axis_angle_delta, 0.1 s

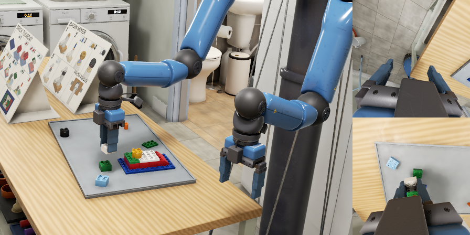R 582 -200 100, 1 0 -100, -14 -99 0, 31. L 496 229 130, 0 0 -100, 0 -100 0, 94. Base. Camera 1514 974 808, -67 -65 -38, -71 70 7

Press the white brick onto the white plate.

right position: -5.5 1.6 0.3; rotation: -0.03 0.10 -0.99 5.8; gripper: 2.0
left position: 0.0 0.0 0.0; rotation: 0.20 -0.98 -0.03 0.1
base: 0.0 0.0 0.0
